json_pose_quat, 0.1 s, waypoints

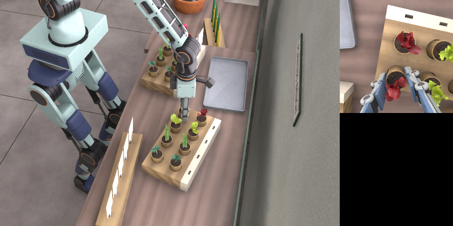R 537 -72 80, 0 0 -100, 40 -92 0, 37. Camera 823 -858 1091, -25 58 -77, 92 40 0
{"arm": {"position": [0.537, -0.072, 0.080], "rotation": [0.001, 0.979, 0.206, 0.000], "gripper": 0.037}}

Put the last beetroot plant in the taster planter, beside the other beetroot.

{"arm": {"position": [0.536, -0.072, 0.076], "rotation": [0.002, 0.980, 0.201, 0.001], "gripper": 0.036}}
